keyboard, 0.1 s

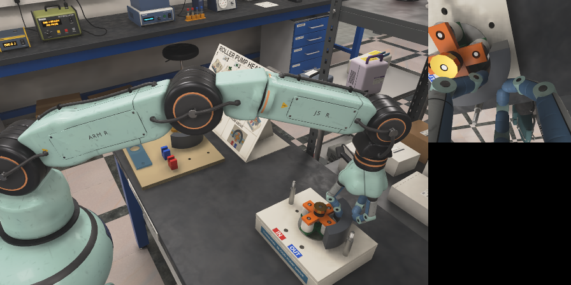R 298 571 514, -2 100 -1, 96 2 -27, 13, tips 0 -24 146, 6 8 142, -5 8 142. Base. Camera 691, -2 58 82, 100 3 0

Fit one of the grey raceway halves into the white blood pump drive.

> f2 z2
